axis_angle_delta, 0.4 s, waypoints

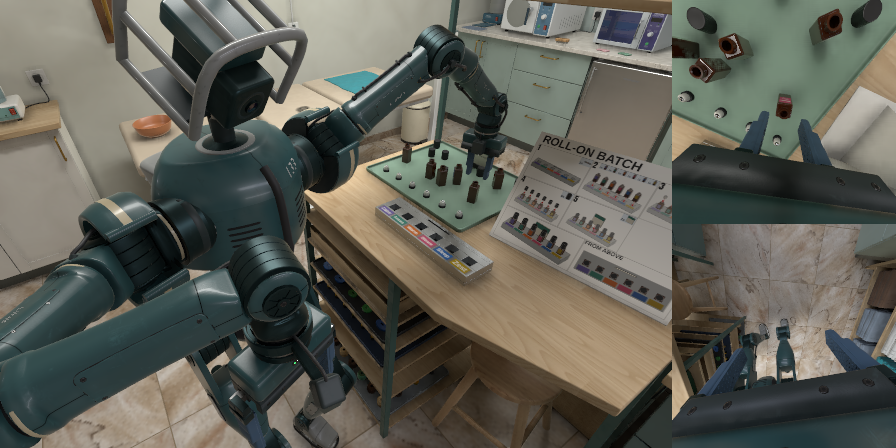R 366 -199 232, 0 0 -100, 0 -100 0, 110. L 245 685 109, 0 -1 -100, 100 -1 0, 42. Base. Camera 580 -348 685, -53 60 -60, 77 64 -4

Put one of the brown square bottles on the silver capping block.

right position: 0.0 0.0 0.0
left position: 0.1 0.0 -0.3; rotation: 0.00 0.01 -1.00 20.1
base: 0.0 0.0 0.0
